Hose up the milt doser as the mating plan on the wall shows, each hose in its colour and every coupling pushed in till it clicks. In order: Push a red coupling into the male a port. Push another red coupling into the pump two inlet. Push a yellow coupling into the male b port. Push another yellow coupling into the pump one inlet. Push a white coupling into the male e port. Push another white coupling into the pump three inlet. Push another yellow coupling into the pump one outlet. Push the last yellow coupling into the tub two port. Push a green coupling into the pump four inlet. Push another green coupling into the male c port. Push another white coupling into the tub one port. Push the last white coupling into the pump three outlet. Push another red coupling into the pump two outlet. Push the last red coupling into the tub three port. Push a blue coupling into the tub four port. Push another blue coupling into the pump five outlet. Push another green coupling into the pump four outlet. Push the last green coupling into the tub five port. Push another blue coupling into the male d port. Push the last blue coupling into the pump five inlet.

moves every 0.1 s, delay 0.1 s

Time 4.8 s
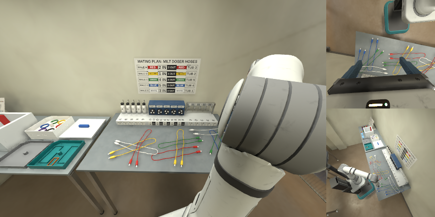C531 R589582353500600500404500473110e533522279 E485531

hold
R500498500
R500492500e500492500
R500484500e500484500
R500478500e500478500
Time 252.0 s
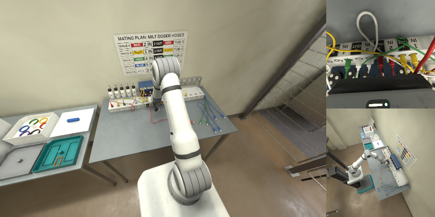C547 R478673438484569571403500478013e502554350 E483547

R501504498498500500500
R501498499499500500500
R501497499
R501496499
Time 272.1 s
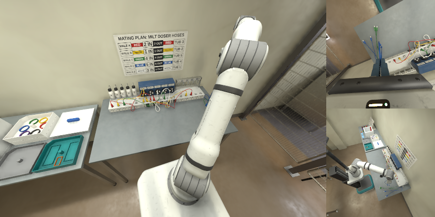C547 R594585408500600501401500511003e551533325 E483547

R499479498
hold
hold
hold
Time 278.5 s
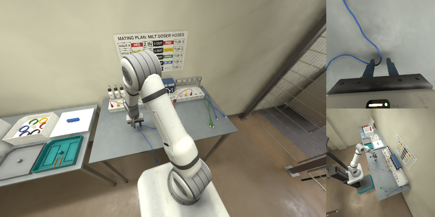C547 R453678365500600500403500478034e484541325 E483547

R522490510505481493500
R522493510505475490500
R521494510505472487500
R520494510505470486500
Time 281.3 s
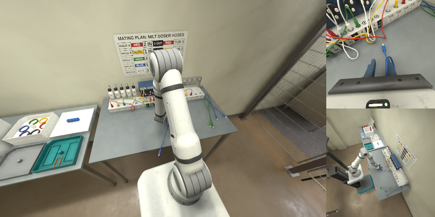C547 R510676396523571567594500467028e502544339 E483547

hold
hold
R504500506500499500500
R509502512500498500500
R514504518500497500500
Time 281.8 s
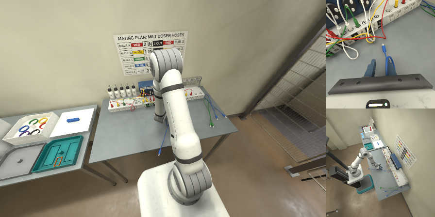C547 R510676397523571567595500467028e503544340 E483547

R515506522500496500500
R515509523500494500500
R514513522501493500500
R511517516501495500500
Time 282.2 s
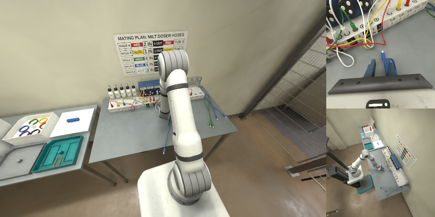C547 R516679405519571568596500473028e509547345 E483547

R507518510500497500500
R503515504
R501511502
hold
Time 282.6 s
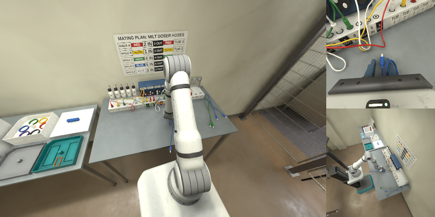C547 R519685410515571569598500478028e513553351 E483547

hold
R500502500500500500472
hold
hold
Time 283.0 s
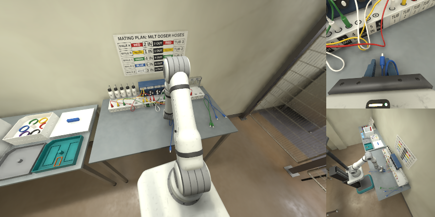C547 R519687410515571569598500478028e512554352 E483547

hold
hold
hold
hold
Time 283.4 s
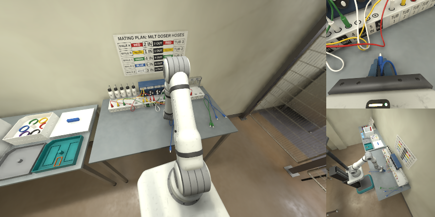C547 R519687410516570569598500478014e512554352 E483547

hold
R501487500502500500500
R504472501504502502500
R513458505505510506500
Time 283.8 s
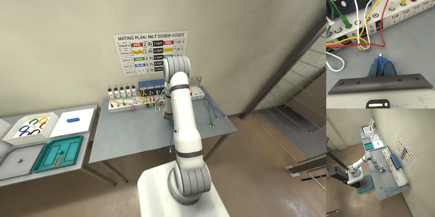C547 R519686410516570570598500478014e513553351 E483547

R522454508504518511500
R527461510503524516500
R526471510502528520500
R526478510502529522500
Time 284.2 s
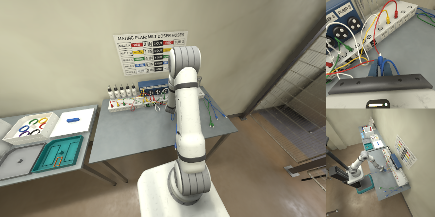C547 R527669413521568570589516457014e518541340 E483547

R525481510502528523500
R526484511502527523500
R526486511503526523500
R525488512504526524500
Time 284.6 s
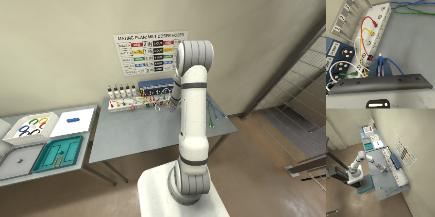C547 R537661417525574562556541428014e524536335 E483547

R525489512505525525500
R526489512505525525500
R526491513505524525500
R525492514505524526500
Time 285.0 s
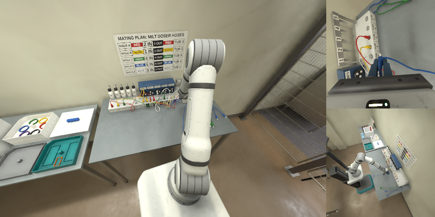C547 R547656422520579558508557419014e531535333 E483547

R526494515505524526500
R526494515504524526500
R525496516504524526500
R524497517503523527500
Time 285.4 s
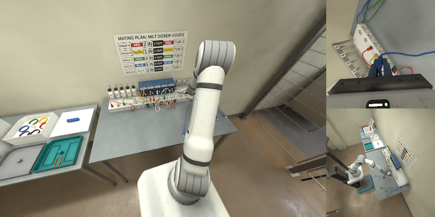C547 R558653429511581557459556428014e538537334 E483547

R523498518503523527500
R523499519502523528500
R523500521503522528500
R524502524504521529500
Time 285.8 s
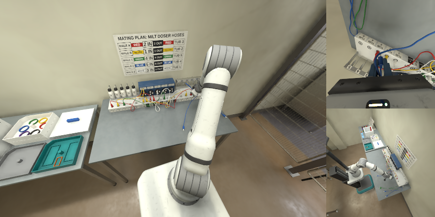C547 R566653435500581559424538448014e547541338 E483547

R524506529505519528500
R525512539506513520500
R523519546507507511500
R515522540505503504500
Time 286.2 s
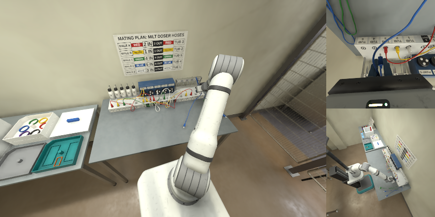C547 R577655449486575565403503476014e556552345 E483547

R505521528503500501500
R500516514
R499513505
R500508501
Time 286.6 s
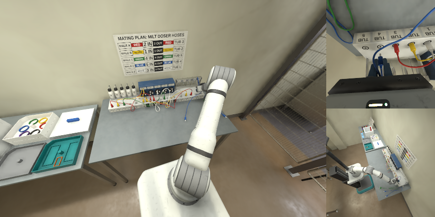C547 R581664461484571569403499478014e561565354 E483547

R500505500
hold
R500501499
R500500499
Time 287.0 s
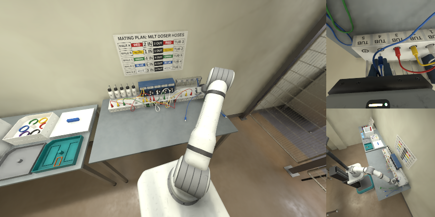C547 R581667462484571569403500477014e561567355 E483547

hold
hold
R498503500
R497504499
